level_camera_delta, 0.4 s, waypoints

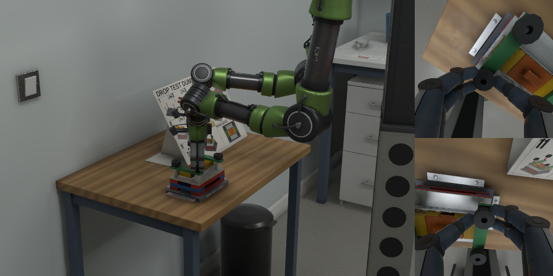R -35 737 1956, 2 100 4, 33 -5 94, 21, tips 0 -21 145, 12 17 146, -12 17 146. L -31 737 1813, 0 100 -4, 2 4 100, 19, tips 0 20 144, 12 -16 145, -12 -17 145. Base. Camera 848, 0 34 94, 100 0 0

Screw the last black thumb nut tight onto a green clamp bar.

R499499501500609502485t500509497i500493498m500493498 L501498500502610500485t500487496i500508497m500509497 B500500500
